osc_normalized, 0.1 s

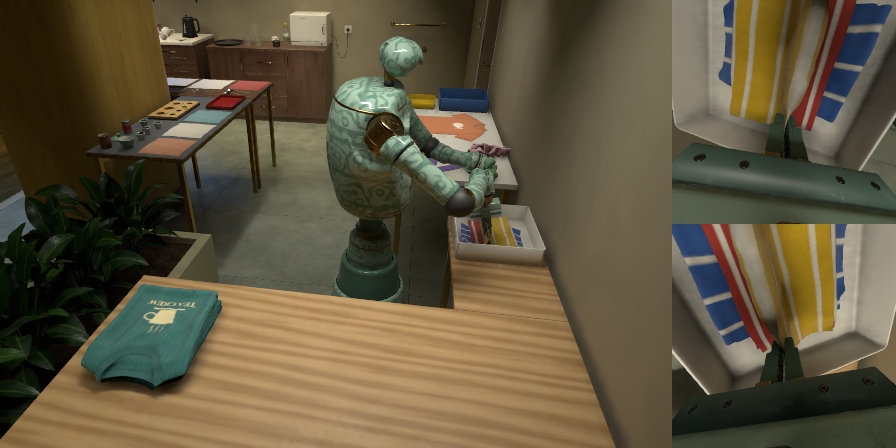R 447 -86 890, 26 -6 -96, 96 -1 26, 5. L 447 76 889, 25 -5 -97, -97 1 -25, 4. Base. Camera 104 -1632 1801, -13 85 -51, 99 15 0

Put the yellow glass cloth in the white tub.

[-0.035, -0.002, -0.062, 0.012, 0.012, 0.000, 0.88, -0.038, -0.002, -0.059, -0.003, 0.025, -0.001, 1.00, 0.000, 0.000, 0.000]
